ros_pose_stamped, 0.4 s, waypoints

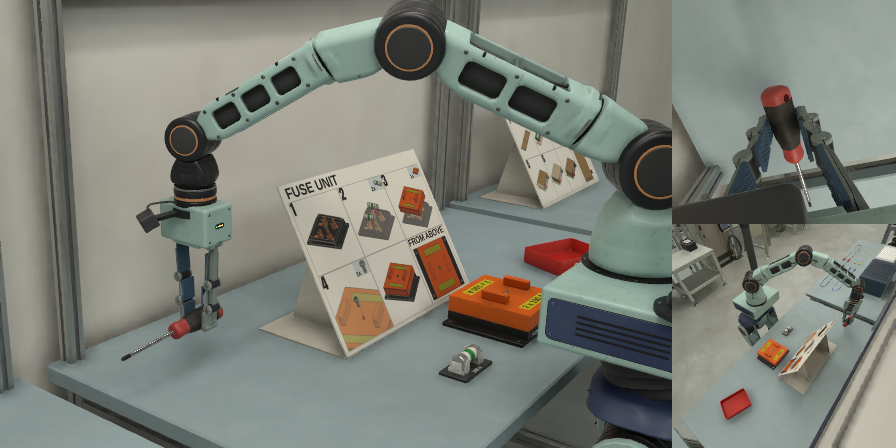R 606 282 91, 2 -2 -100, -100 -2 -2, 32. Base. Camera -295 1164 610, 56 -78 -29, -81 -59 2
pose: {position: {x: 0.6057, y: 0.2824, z: 0.0911}, orientation: {x: -0.716, y: 0.698, z: -0.011, w: 0.000}}
gripper: {position: 0.0324}
base: {forward: 0.0000, left: 0.0000, turn_left: 0.000}

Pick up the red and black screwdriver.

pose: {position: {x: 0.4822, y: 0.3616, z: 0.0944}, orientation: {x: -0.763, y: 0.646, z: -0.002, w: 0.005}}
gripper: {position: 0.0000}
base: {forward: -0.0002, left: 0.0000, turn_left: 0.000}
